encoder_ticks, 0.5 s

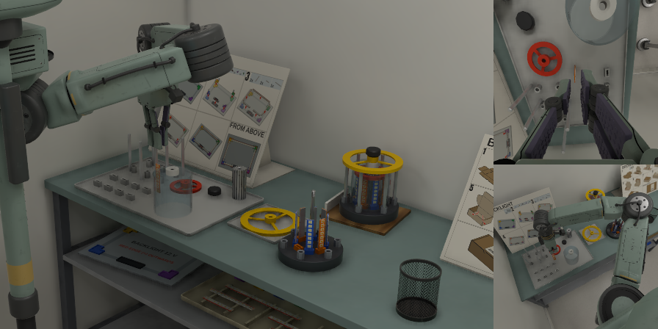R joints 49 108 -92 119 -75 81 164, 643 77 146, 0 -1 -100, -99 12 0, 13. Torso joints 587. Camera -604 -1301 827, 70 61 -37, 67 -75 2
2610,3274,1006,3398,1192,2965,3919,13,587

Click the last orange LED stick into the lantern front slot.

2588,3269,1000,3389,1186,2960,3927,13,587
